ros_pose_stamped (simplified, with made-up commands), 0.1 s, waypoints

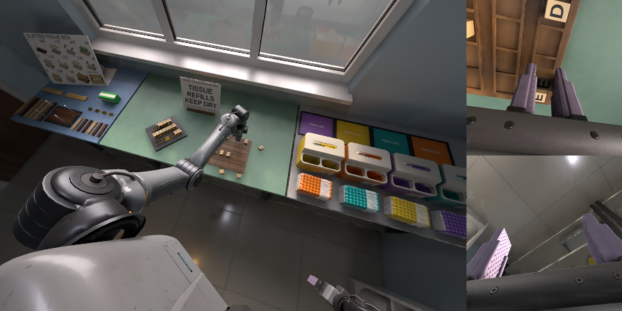R 280 -370 888, 0 0 -100, 0 100 0, 94. L 560 354 857, 1 0 -100, 87 50 1, 23. Base. Head 45 66. Camera 202 42 1653, 29 29 -91, 71 -71 0
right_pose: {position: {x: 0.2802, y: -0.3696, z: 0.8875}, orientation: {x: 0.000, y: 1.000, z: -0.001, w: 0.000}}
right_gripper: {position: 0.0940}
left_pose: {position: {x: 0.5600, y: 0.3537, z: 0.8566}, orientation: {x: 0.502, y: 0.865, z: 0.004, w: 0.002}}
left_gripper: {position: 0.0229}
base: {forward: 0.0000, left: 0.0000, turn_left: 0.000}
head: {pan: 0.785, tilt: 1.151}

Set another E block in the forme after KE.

right_pose: {position: {x: 0.2797, y: -0.3695, z: 0.8875}, orientation: {x: 0.000, y: 1.000, z: -0.001, w: 0.000}}
left_pose: {position: {x: 0.5260, y: 0.3860, z: 0.8652}, orientation: {x: 0.457, y: 0.890, z: 0.001, w: 0.001}}
left_gripper: {position: 0.0000}
base: {forward: 0.0000, left: 0.0003, turn_left: 0.000}
head: {pan: 0.768, tilt: 1.154}
